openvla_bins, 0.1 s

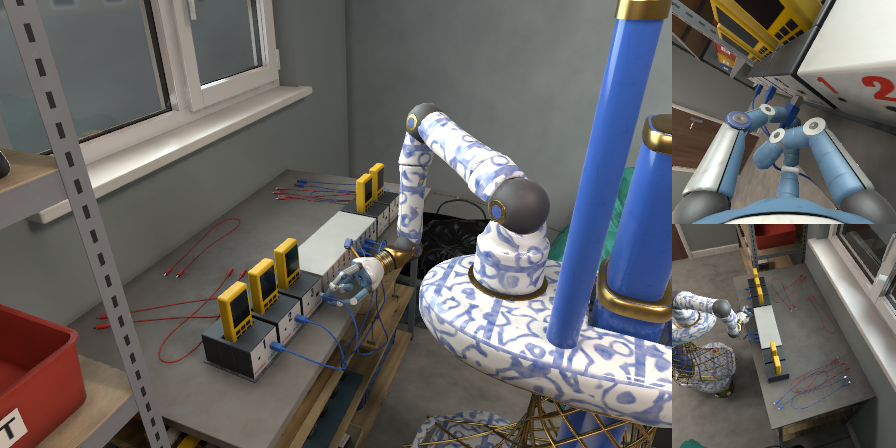R -12 172 1148, -81 44 -39, 9 76 65, 12, tips 0 -4 142, -18 -10 95, -4 17 146. Base. Camera 1501, -4 -88 -47

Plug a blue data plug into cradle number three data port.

126 127 128 128 128 128 23 128 128 128 128 128 128 128 128 128 128 128 128
